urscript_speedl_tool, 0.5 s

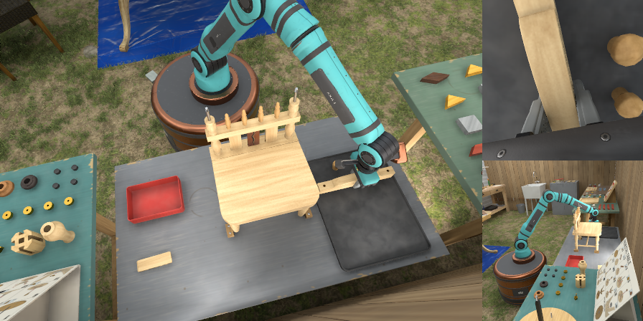R 347 936 399, 0 100 0, -22 0 98, 28. Base. Camera 970, -5 88 46, 100 6 0

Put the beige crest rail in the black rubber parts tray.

speedl(in_tool([0.000, 0.000, 0.015, 0.00, 0.00, 0.00]), a=5)
rq_move(255)
set_base([0.000, 0.000, 0.000])
